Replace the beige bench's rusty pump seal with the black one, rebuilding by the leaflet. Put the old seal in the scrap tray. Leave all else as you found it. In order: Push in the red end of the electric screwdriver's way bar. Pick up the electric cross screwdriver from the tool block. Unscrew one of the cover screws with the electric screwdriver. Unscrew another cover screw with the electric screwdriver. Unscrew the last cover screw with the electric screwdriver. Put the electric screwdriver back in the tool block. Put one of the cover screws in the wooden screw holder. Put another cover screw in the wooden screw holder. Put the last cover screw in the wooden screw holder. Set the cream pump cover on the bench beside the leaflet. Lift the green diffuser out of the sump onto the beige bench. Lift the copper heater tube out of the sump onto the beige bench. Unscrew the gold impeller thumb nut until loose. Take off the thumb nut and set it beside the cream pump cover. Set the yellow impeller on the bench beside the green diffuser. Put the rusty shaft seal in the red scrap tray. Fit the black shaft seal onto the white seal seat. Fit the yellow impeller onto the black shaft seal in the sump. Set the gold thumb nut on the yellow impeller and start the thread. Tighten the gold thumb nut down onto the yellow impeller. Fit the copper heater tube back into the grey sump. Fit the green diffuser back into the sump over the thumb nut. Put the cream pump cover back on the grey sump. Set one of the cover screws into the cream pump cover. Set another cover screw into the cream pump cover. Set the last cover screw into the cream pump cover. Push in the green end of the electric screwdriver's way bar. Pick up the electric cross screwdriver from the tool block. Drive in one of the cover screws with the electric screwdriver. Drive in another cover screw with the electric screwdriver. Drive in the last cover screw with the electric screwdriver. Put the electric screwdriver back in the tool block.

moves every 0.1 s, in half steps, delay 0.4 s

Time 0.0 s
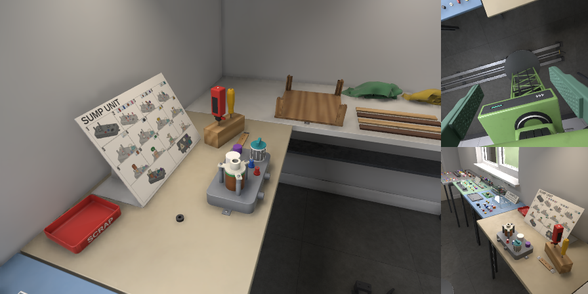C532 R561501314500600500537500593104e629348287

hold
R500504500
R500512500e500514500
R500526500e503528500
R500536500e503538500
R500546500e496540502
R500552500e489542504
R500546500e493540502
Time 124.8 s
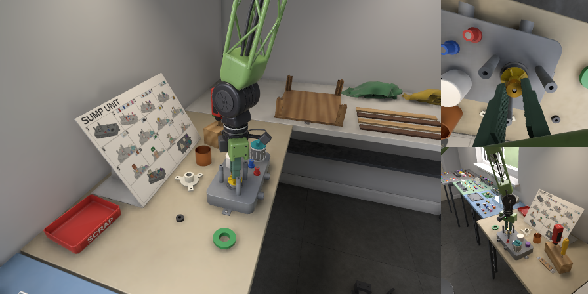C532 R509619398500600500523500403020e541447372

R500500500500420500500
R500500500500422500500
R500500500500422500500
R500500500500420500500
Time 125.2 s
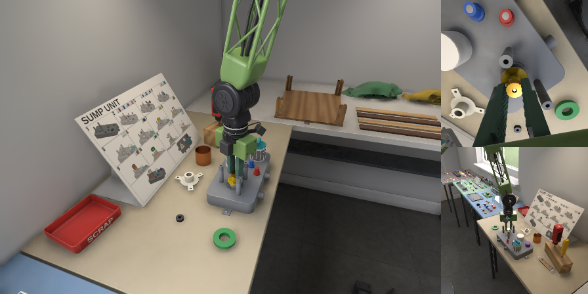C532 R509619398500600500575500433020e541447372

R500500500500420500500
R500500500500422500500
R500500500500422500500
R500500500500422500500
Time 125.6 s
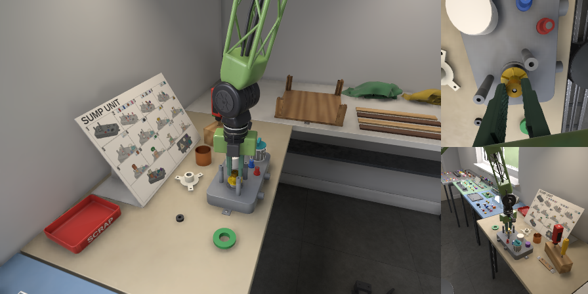C532 R509618398500600500599500488020e541447372

R500500500500422500500
R500500500500420500500
R500500500500420500500
R500500500500422500500
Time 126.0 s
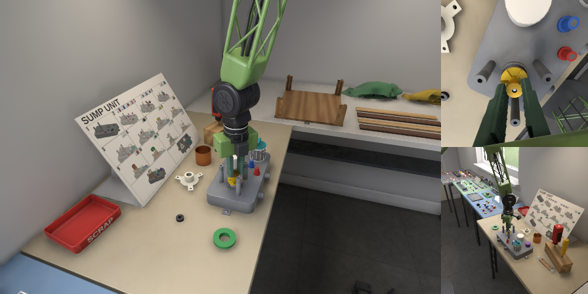C532 R509618398500600500588500547020e541447372

R500500500500422500500
R500500500500422500500
R500500500500422500500
R500500500500420500500
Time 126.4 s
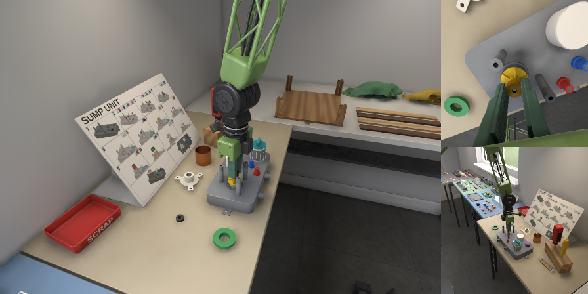C532 R509618398500600500545500589020e541447372

R500500500500420500500
R500500500500422500500
R500500500500422500500
R500500500500422500500
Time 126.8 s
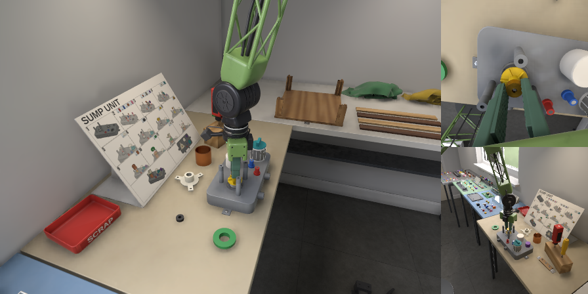C532 R509618398500600500486500599020e541447372

R500500500500422500500
R500500500500420500500
R500500500500420500500
R500500500500422500500
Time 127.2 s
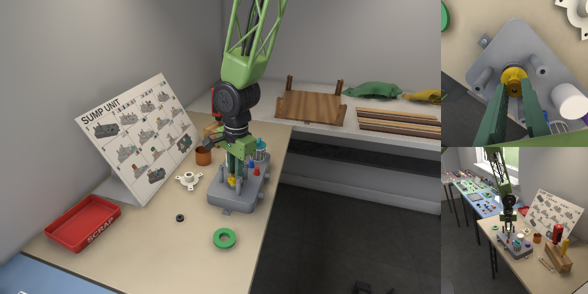C532 R509618398500600500432500573020e541447372

R500500500500422500500
R500500500500422500500
R500500500500432500500
R500500500500448500500
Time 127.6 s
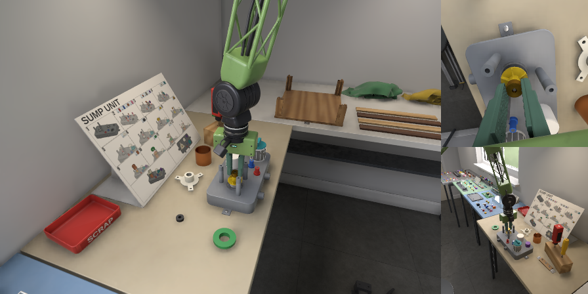C532 R509618398500600500402500520020e541447372

R500500500500470500500
hold
hold
R500500500500500500512
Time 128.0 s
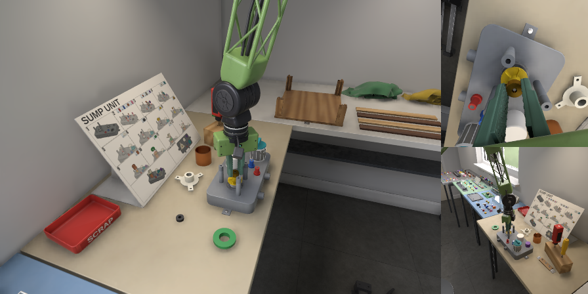C532 R509618398500600500406500467020e541447372

hold
hold
hold
R500500500500504500500
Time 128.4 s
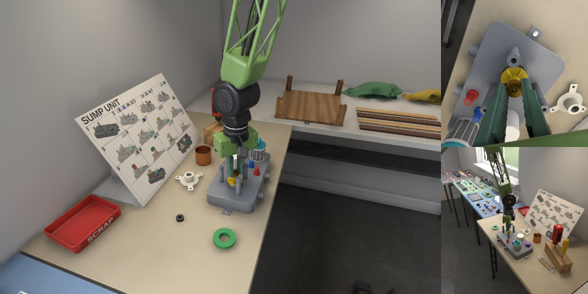C532 R509618398500600500409500459021e541447372

R500500500500524500500
R500500500500548500500
R500500500500564500500
R500500500500574500500
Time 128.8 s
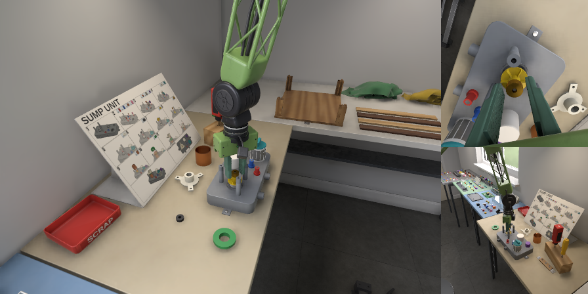C532 R509618398500600500409500459032e541447372

R500500500500578500500
R500500500500578500500
R500500500500578500500
R500500500500580500500
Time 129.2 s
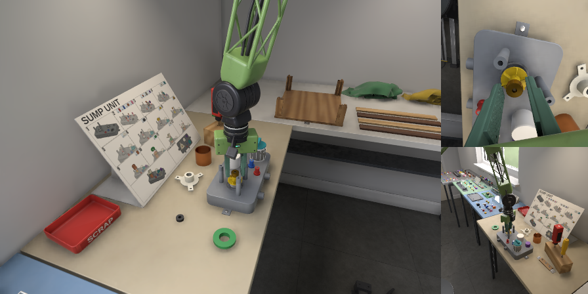C532 R509618398500600500400500497032e541447372

R500500500500580500500
R500500500500578500500
R500500500500578500500
R500500500500578500500
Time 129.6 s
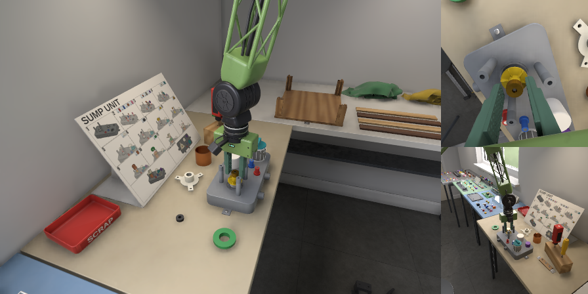C532 R509618398500600500417500555032e541447372

R500500500500578500500
R500500500500580500500
R500500500500580500500
R500500500500578500500
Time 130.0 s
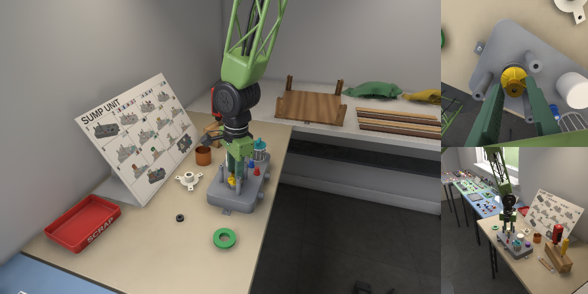C532 R509618398500600500463500593032e541447372

R500500500500578500500
R500500500500578500500
R500500500500578500500
R500500500500578500500
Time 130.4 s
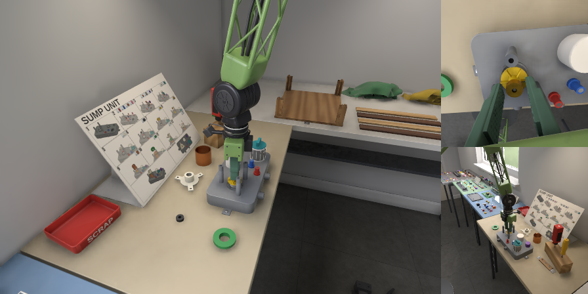C532 R509618398500600500523500597032e541447372

R500500500499578502500
R500500500499580502500
R500500500500580500500
R500500500500578500500
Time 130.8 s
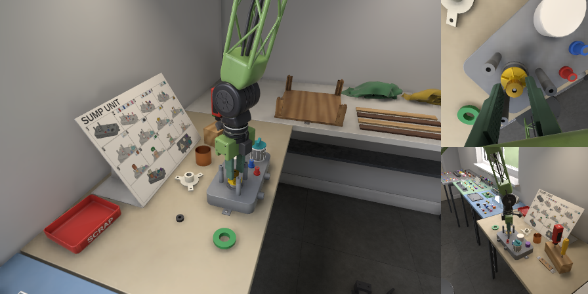C532 R509618398500600500575500567032e541447372

R500500500500578500500
R500500500500578500500
R498500499500578500500
R500500500500580500500
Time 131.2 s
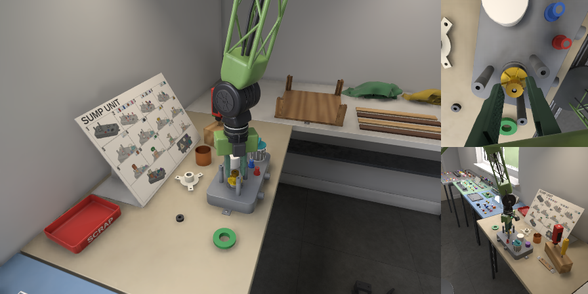C532 R509618398500600500599500511032e541447372

R500500500500580500500
R500500500500578500500
R500500500500578500500
R500500500500578500500
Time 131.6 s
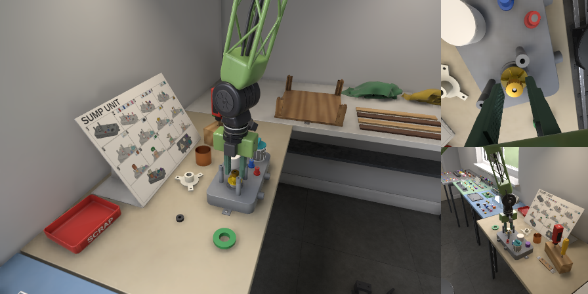C532 R509618398500600500588500453032e541447372

R500500500500578500500
R500500500500578500500
R500500500500572500500
R500500500500562500500
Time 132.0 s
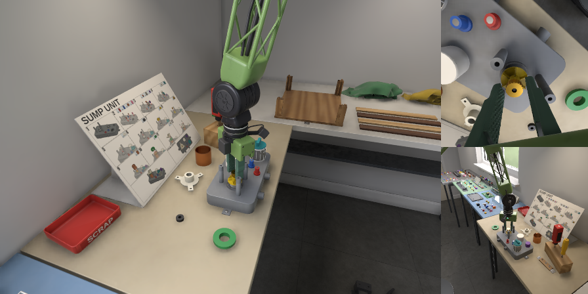C532 R509618398500600500545500411032e541447372

R500500500500542500500
R500500500500518500500
R500500500500504500479
hold
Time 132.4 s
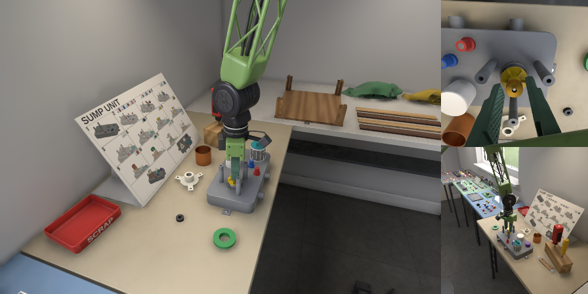C532 R509618398500600500490500401032e541447372

hold
hold
hold
hold
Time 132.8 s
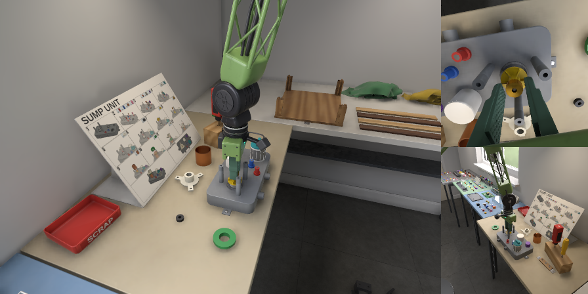C532 R509618398500600500476500403024e541447372

R500500500500486500500
R500500500500464500500
R500500500500444500500
R500500500500430500500
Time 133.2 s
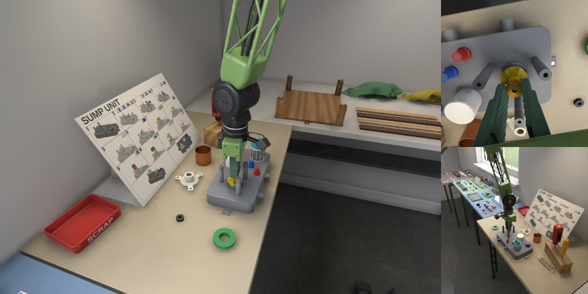C532 R509618398500600500476500403020e541447372

R500500500500424500500
R500500500500422500500
R500500500500420500500
R500500500500420500500
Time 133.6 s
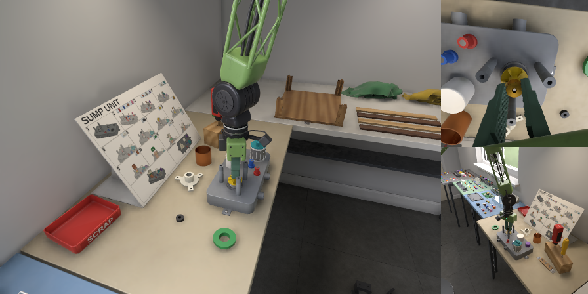C532 R509618398500600500508500400020e541447372

R500500500500422500500
R500498500500422500500
R500498500500422500500
R500498500500422500500
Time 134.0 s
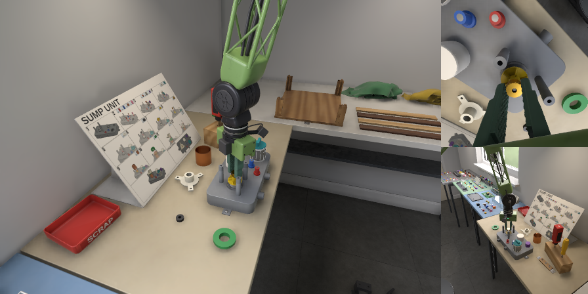C532 R509618398500600500564500423020e541447372

R500498500500420500500
R500498500500420500500
R500498500500422500500
R500498500500422500500
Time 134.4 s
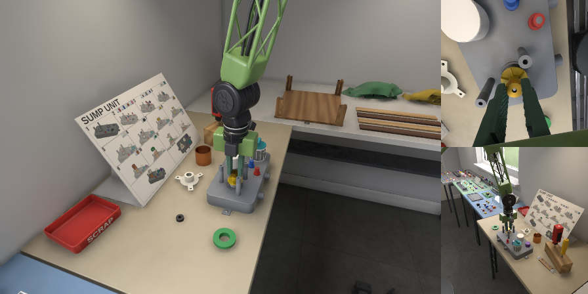C532 R509618398500600500596500473020e541447372

R500498500500422500500
R500498500500422500500
R500498500500420500500
R500498500500420500500
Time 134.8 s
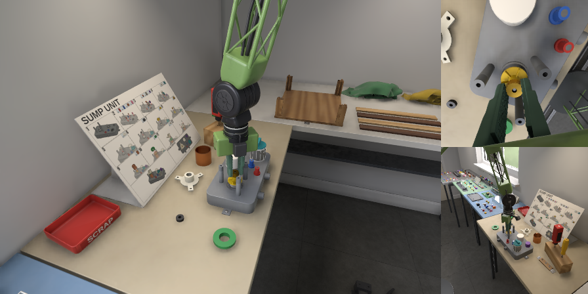C532 R509618398500600500594500533020e541447372

R500498500500422500500
R500498500500422500500
R500496500500422500500
R500496500500422500500
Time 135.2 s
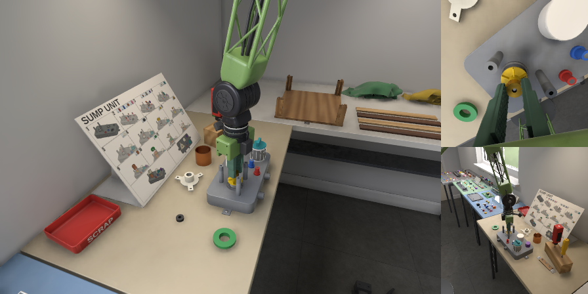C532 R509618398500600500558500582020e541447372

R500496500500420500500
R500496500500420500500
R500496500500422500500
R500496500500422500500
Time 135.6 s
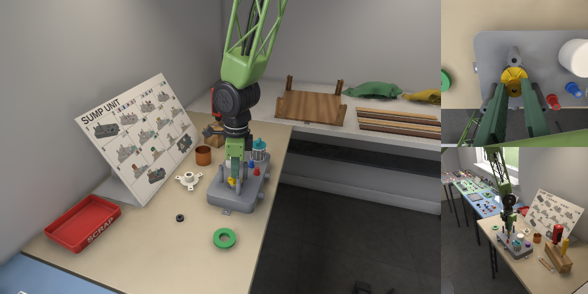C532 R509618398500600500501500600020e541447372

R500496500500420500500
R500500500500420500500
R500500500500422500500
R500500500500422500500
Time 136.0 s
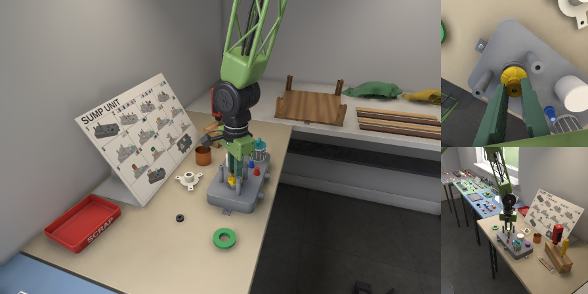C532 R509618398500600500444500583020e541447372

R500500500500422500500
R500500500500422500500
R500498500500424500500
R500498500500432500500
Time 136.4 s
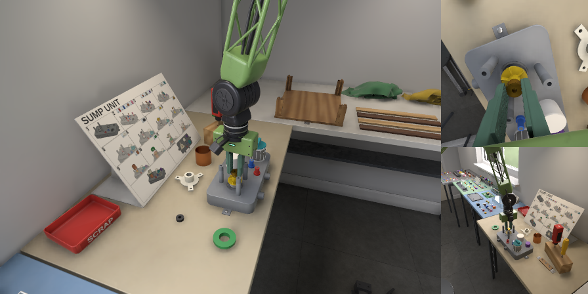C532 R509618398500600500406500535020e541446372

R500500500500446500500
R500500500500470500500
hold
hold
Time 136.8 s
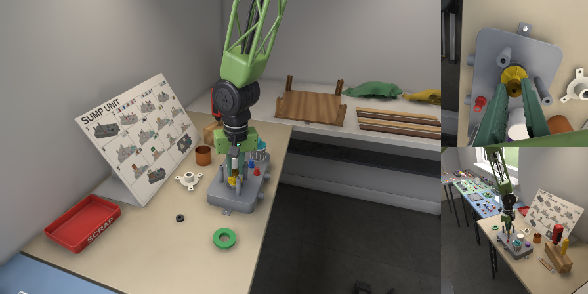C532 R509617398500600500403500477020e541446372

R498478499
R494458498500506500500
R476454494500524500500
R455466490500542500500
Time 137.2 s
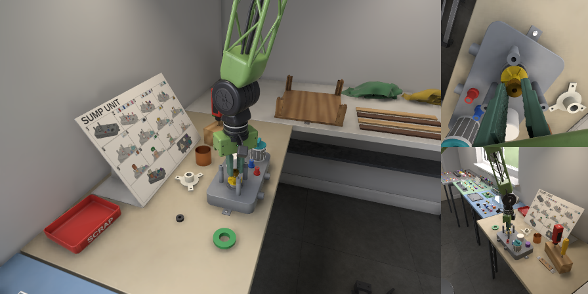C532 R509617398500600500409500459020e541446371

R439486488500554500500
R435502485500560500500
R431512484500562500500
R431512484502564501500
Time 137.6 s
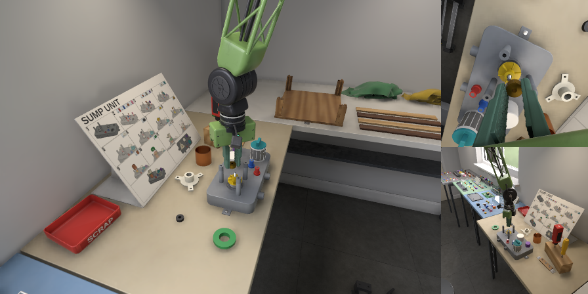C532 R506610397500600500404500471020e544442368

R431516484502564501500
R433524486499562502500
R440540486499554502500
R450554489500546500500
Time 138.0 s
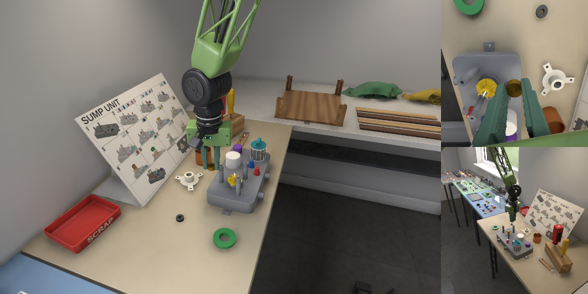C532 R491610394501600500401501517020e537444363

R465568493500532500500
R480570497502518501500
R493560499502508501500
R498548499
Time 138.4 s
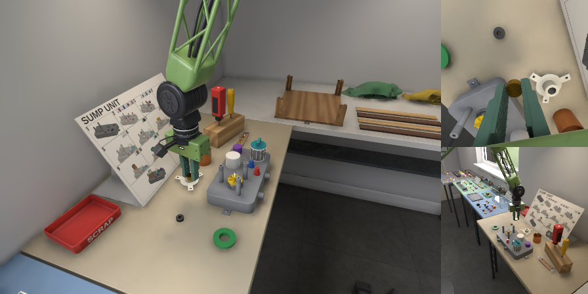C532 R477617391500600500418500558020e527452360

R500526500
hold
hold
hold
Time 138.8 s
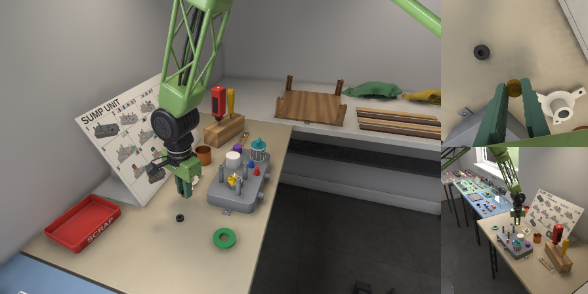C532 R473631390500600500426500568020e519464362

hold
R500500500
hold
hold
hold
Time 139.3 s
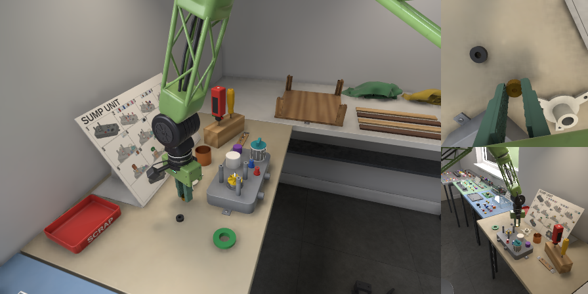C532 R473633390500600500426500567020e517466363

R500510500
R500522500
R500522500
R500514500
R500508500
hold
